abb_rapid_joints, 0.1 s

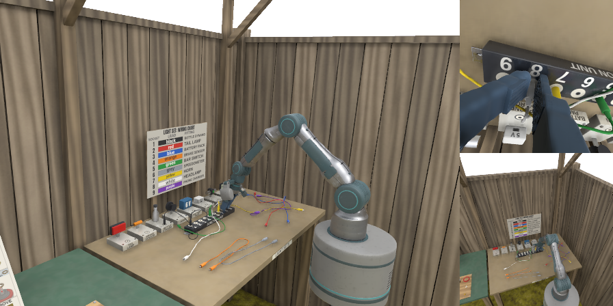R joints 6 44 97 17 20 -16, 693 -47 882, 35 6 -93, 8 99 10, 10. Torso joints 188. Base. Camera -196 1503 1619, 48 -85 -23, -87 -50 5
MoveAbsJ [6.3,43.5,97.1,17.4,20.0,-16.2], vmax, fine, tool0;
g_MoveTo 9.7;
Set_torso [188.2];
Set_base [0.0,0.0,0.0];

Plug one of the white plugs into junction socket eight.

MoveAbsJ [6.4,43.6,97.1,17.5,20.1,-16.3], vmax, fine, tool0;
g_MoveTo 19.8;
Set_base [-0.1,0.1,0.0];
